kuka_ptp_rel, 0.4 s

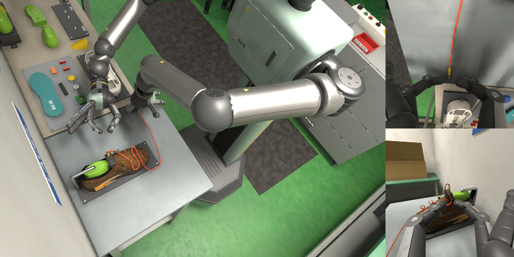R joints 37 51 -61 90 -13 35 134, 590 -91 972, 32 94 -6, 95 -32 7, 13, tips 0 -16 145, 23 103 129, 0 15 147, -23 103 129. L joints 91 -12 -117 85 -53 1 10, 418 -174 853, 1 -17 -98, 100 4 0, 18, tips 0 19 129, 23 -102 129, 0 -17 131, -23 -103 129. Torso joints 777. Base. Camera 713 324 1779, -41 -30 -86, -82 54 20

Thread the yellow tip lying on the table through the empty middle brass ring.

R: GRIP(13.4)
L: PTP_REL {A1 -1.12, A2 -0.34, A3 -0.80, A4 -0.87, A5 0.63, A6 -0.57, A7 -0.51}
L: GRIP(18.0)
